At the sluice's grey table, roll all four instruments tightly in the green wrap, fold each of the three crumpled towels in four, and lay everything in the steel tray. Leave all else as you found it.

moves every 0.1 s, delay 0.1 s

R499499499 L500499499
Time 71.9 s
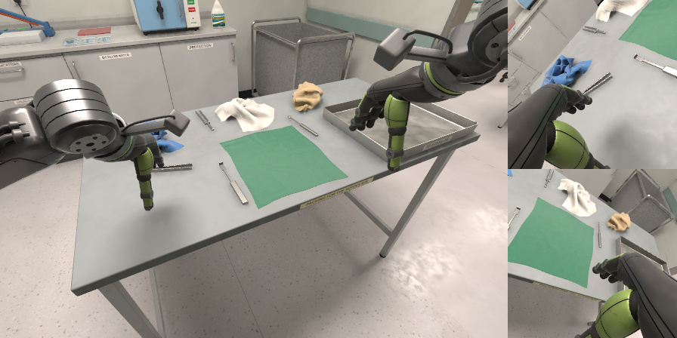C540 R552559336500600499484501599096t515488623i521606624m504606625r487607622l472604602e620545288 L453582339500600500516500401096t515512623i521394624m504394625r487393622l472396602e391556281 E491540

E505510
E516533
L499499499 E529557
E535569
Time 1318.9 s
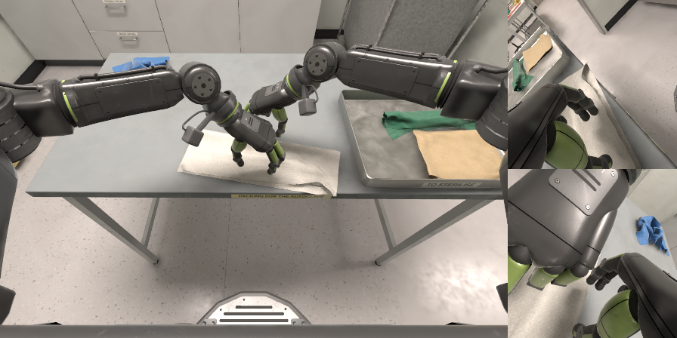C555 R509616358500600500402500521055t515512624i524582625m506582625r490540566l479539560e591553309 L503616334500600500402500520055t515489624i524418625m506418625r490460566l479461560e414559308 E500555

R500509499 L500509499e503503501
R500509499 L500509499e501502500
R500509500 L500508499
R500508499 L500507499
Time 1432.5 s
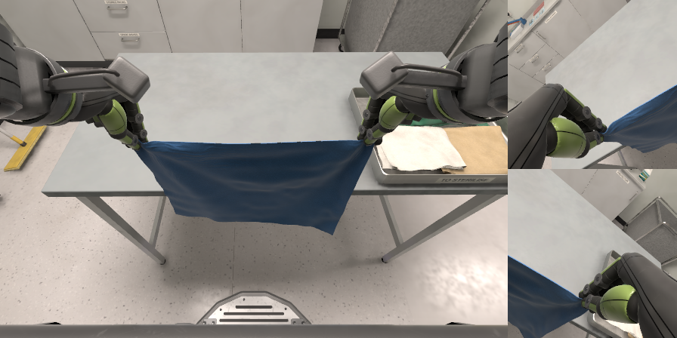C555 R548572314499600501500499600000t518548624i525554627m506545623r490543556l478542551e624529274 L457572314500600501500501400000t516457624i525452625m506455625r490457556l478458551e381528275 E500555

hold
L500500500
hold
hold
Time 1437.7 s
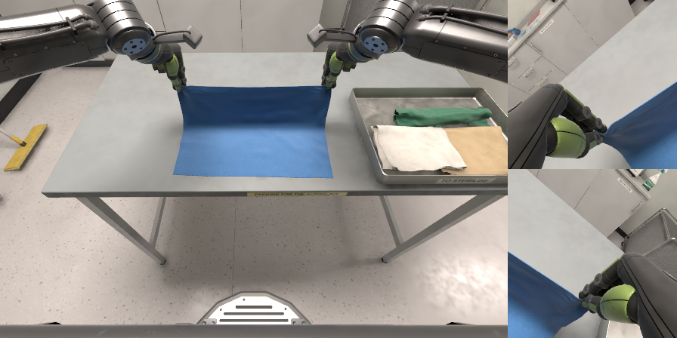C555 R548595376500600506495494600000t518548624i525554627m506545623r490543556l478542551e608541297 L456595377500600506495506400000t516457624i525452625m506455625r490457556l478458551e398540298 E500555

R500507478504496499500 L500507479504504500500
R500507478504496499500 L500507479504504500500
R500508478504496499500e511504489 L499508479504504501500
R500509478504496500500e511504488 L499509479504504501500e490504490
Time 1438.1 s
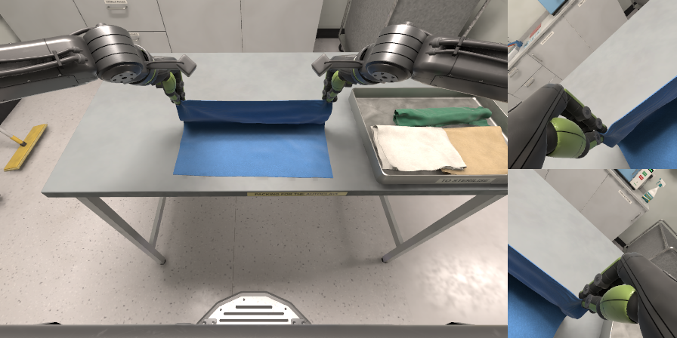C555 R548598367500599513488488599000t518548624i525554627m506545623r490543556l478542551e614543292 L456598369500599512489512401000t516457624i525452625m506455625r490457556l478458551e392543293 E500555

R500509478504496500500 L500510479504504501500
R500510478504496499500 L500508480505504500500
R500511479504496499500 L499511480504503500500
R500512480504497499500 L500512481504503501500
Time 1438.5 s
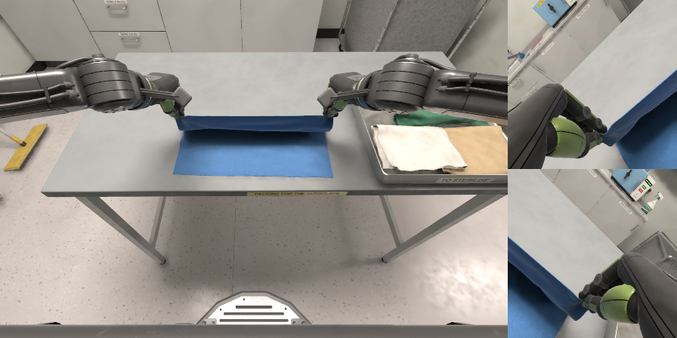C555 R548602358500598519482482597000t518548624i525554627m506545623r490543556l478542551e619546287 L456602360500598519483519403000t516457624i525452625m506455625r490457556l478458551e387545288 E500555

R501513481504497499500 L500513482504504501500
R501514482504496499500 L499513483504504501500
R500515482504496499500 L499514483504504501500
R500515482504496499500 L500514483504504501500
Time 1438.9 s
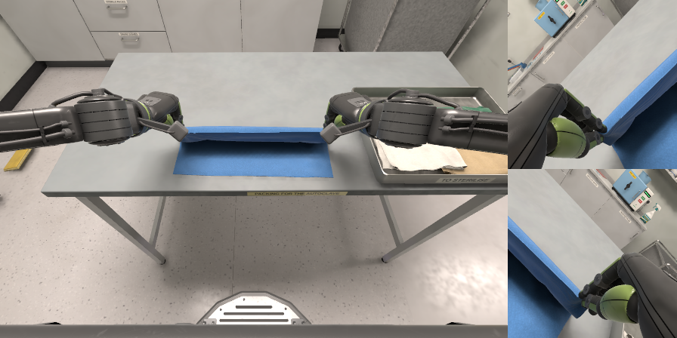C555 R548608350500597525477476594000t518548624i525554627m505542621r490543556l478542551e623550282 L456608353500597525478524406000t516457624i525452625m506455624r490457556l478458551e384550284 E500555

R501515482505496499500 L500515483504504501500
R501515482505496498500e505509491 L500515483504504501500
R500515482504497498500e504509493 L499515484505504501500
R500515484504497499500m500496498e504508493 L499515485505504501500
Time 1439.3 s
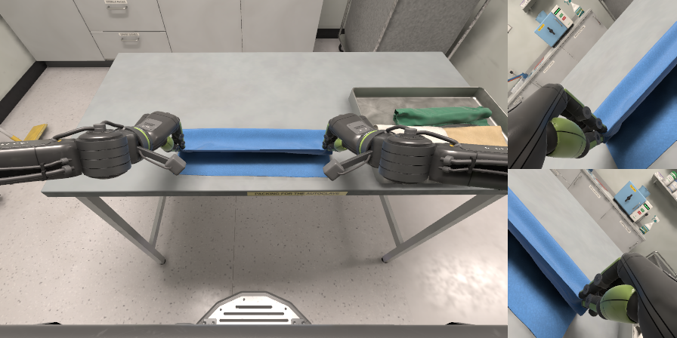C555 R548615343500595532471470591000t518548624i525554627m505540620r490543556l478542551e625555278 L456615346500595531472530409000t516457624i525452625m506455624r490457556l478458551e381555280 E500555

R501515485503497499500e504509492 L499514486503503501500
R501511487503497499500 L499511489503502501500
R500508491502498499500 L500508492502501501500
R500505494 L500505494501501501500
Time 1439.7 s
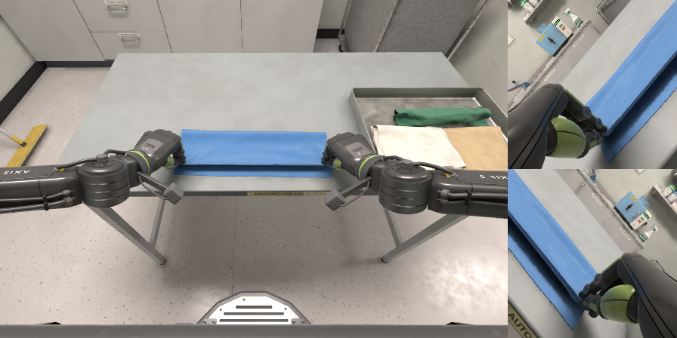C555 R548621337500593536466466588000t517549624i525554627m505538619r490543556l478542551e627559275 L456621341500593536467535412000t516457624i525452625m506455624r490457556l478458551e379560276 E500555

R501502497501500500500
hold
hold
hold
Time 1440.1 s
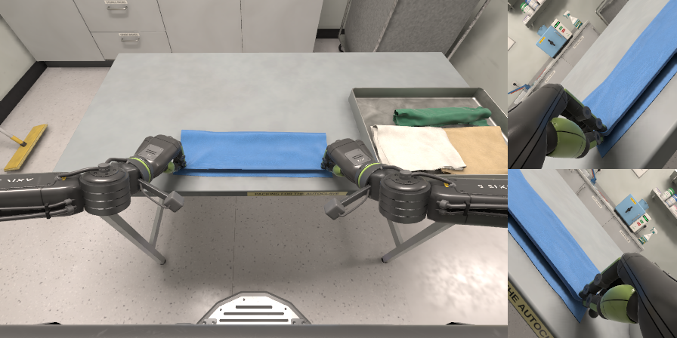C555 R548622335500593538465465587000t517549624i525554627m505538619r490543556l478542551e627561275 L456622339500593537467535412000t516457624i525452625m506455624r490457556l478458551e379561276 E500555

R500499498 L500499498
R499499497 L500499496
R499499496 L500499495
R500499495 L500499496
hold
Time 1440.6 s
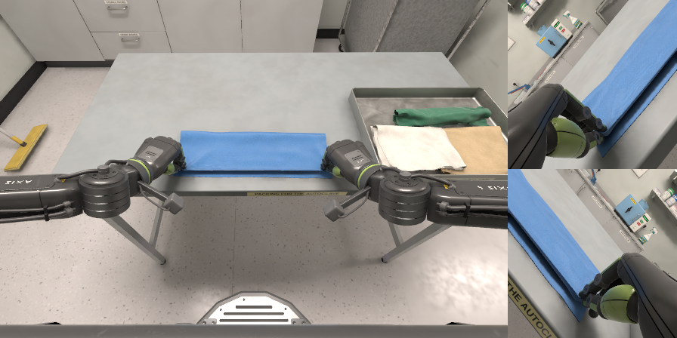C555 R548622335500593538466464587000t517549624i525554627m505538619r490543556l478542551e627561275 L456622338500593537467535412000t516457624i525452625m506455624r490457556l478458551e379561276 E500555

hold
hold
Rt501521490i495484493m500502500r499500501 Lt502476489i495510496m499507495r500500501
Rt499498499i499501499m501519505r500500503l500500502 Lt500497497i499494500m501490500r500501504l500501501
Rt498471502i500520500m501532506r500498508l501497505 Lt499522500i500475501m501473502r500502508l501501504
